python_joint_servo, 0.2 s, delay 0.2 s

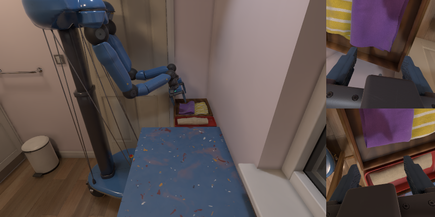R joints -27 14 88 -10 -89 -52, 539 -26 909, 28 -5 -96, 94 -20 28, 80. L joints -10 14 89 1 -86 -92, 581 128 913, 29 -6 -96, -94 20 -29, 82. Torso joints 772. Base. Camera 264 -1160 1504, 11 87 -48, 99 -15 -5
right.servo_j([-0.468, 0.253, 1.528, -0.171, -1.551, -0.912])
right.gripper.move(0.080)
left.servo_j([-0.168, 0.246, 1.546, 0.013, -1.492, -1.610])
left.gripper.move(0.082)
torso.move(0.772)
base.move(0.000, 0.000, 0.000)

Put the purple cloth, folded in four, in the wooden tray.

right.servo_j([-0.435, 0.071, 1.860, -0.226, -1.612, -0.968])
right.gripper.move(0.089)
left.servo_j([-0.218, 0.110, 1.839, -0.006, -1.522, -1.562])
left.gripper.move(0.094)
